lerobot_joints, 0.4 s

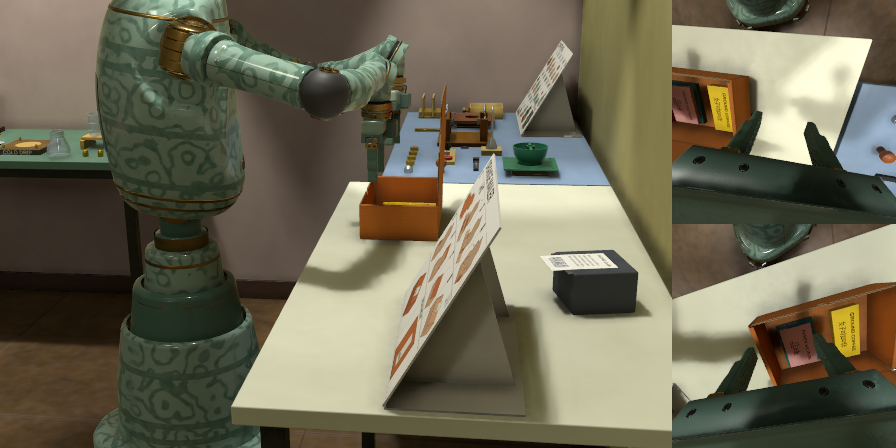R joints 83 37 -85 109 114 -110 121, 447 -143 138, -1 0 -100, 25 97 0, 79. L joints 62 28 -50 93 112 -132 78, 517 153 144, -1 -14 -99, 34 93 -13, 60. Torso joints 318. Base. Camera 263 -2055 610, 5 95 -29, 100 -6 -2
{"right_j1.pos": 83.2, "right_j2.pos": 37.4, "right_j3.pos": -84.7, "right_j4.pos": 109.2, "right_j5.pos": 113.6, "right_j6.pos": -109.8, "right_j7.pos": 121.4, "right_grip.pos": 71, "left_j1.pos": 62.4, "left_j2.pos": 28.1, "left_j3.pos": -49.6, "left_j4.pos": 92.9, "left_j5.pos": 112.4, "left_j6.pos": -132.1, "left_j7.pos": 78.2, "left_grip.pos": 54, "t1.pos": 317.5, "forward.pos": 0.0, "left.pos": 0.0, "turn_left.pos": 0.0}

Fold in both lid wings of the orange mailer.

{"right_j1.pos": 83.1, "right_j2.pos": 37.3, "right_j3.pos": -84.7, "right_j4.pos": 109.1, "right_j5.pos": 113.6, "right_j6.pos": -109.8, "right_j7.pos": 121.3, "right_grip.pos": 71, "left_j1.pos": 62.4, "left_j2.pos": 28.0, "left_j3.pos": -49.6, "left_j4.pos": 92.7, "left_j5.pos": 112.3, "left_j6.pos": -132.1, "left_j7.pos": 78.1, "left_grip.pos": 54, "t1.pos": 317.6, "forward.pos": -29.9, "left.pos": 21.9, "turn_left.pos": -9.8}
